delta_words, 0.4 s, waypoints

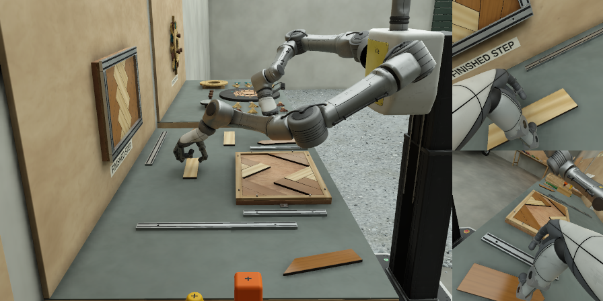R 204 512 1745, 20 98 -1, -1 -1 -100, 33, tips 14 17 124, 16 84 125, 7 47 80, -11 43 71. L -139 550 1498, 0 98 21, 100 0 2, 33, tips 14 -17 124, 16 -84 125, 7 -47 80, -11 -44 71. Base. Camera 579, -1 32 95, 100 2 0

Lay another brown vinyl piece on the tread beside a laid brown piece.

R right 21 down 34 away 42 ccw 8 open 1t501500500i500501500m500500500r500500500 L down 1 near 1 tipaway 0 open 1t499500500i500501500m500500499r500500500 B500500500
